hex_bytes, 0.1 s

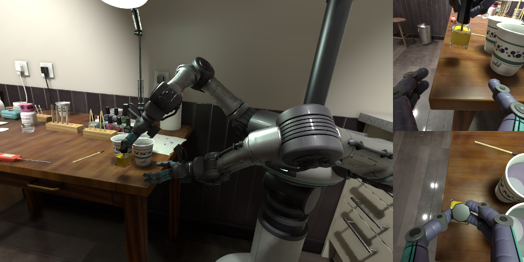R -179 203 482, -62 78 2, 1 -2 100, 10, tips 0 -9 95, 8 13 97, -8 12 96. L -97 264 463, -95 24 22, 22 -1 98, 62, tips 0 37 96, 8 -36 97, -8 -36 97. Camera 1047, 2 30 95, 100 -7 0

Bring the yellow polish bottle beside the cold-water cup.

7687F07FC800800800FFF8008008008008008008008008008008008008008008003F9800800800800800800800800800
